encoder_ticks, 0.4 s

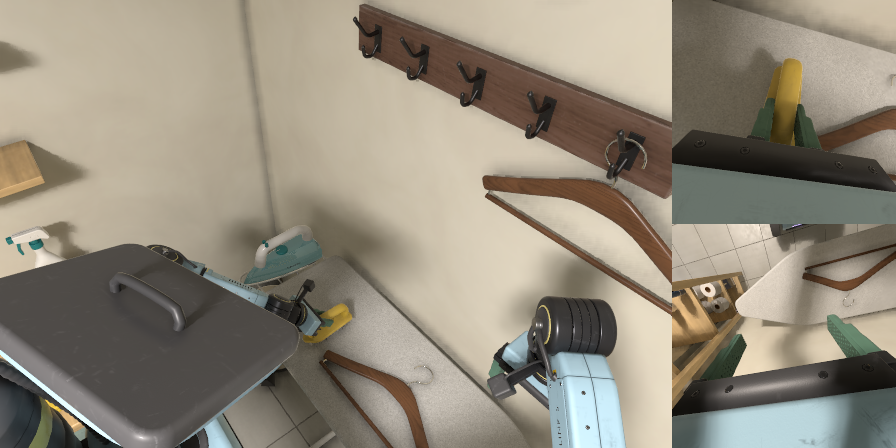R joints 113 39 -81 82 -74 115 -132, 466 -239 1379, 0 0 -100, 0 100 0, 110. L joints 51 64 -85 106 -163 43 76, 498 341 955, 69 0 -72, 0 -100 0, 25. Torso joints 444. Camera 53 -340 2048, 43 60 -67, 80 -60 -2
3336,2487,1125,2975,1205,3359,546,110,2628,2777,1076,3252,188,2542,2908,25,444

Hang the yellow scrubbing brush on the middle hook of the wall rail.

3336,2488,1125,2976,1205,3359,546,110,2702,2866,1119,3389,320,2585,2813,0,444
